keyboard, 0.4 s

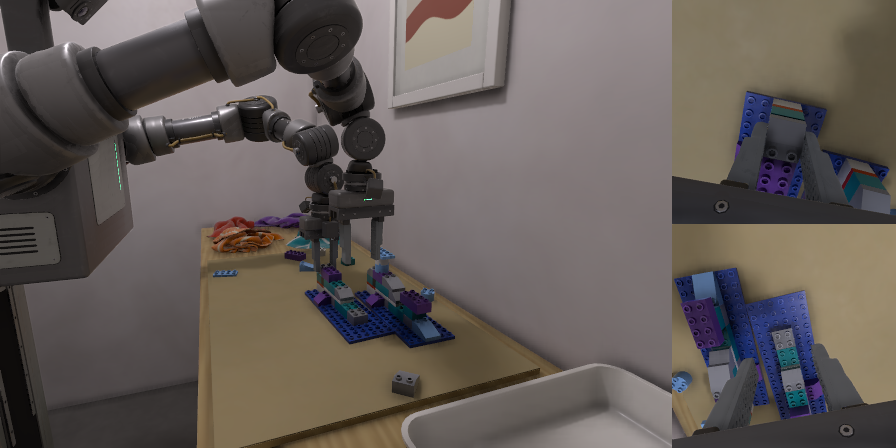R 46 195 654, 0 100 0, -92 0 -40, 49. L -28 276 842, 0 100 0, 92 1 40, 30. Base. Camera 361, 0 20 98, 100 1 0

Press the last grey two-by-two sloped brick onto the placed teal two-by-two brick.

L> a1 f9 x30
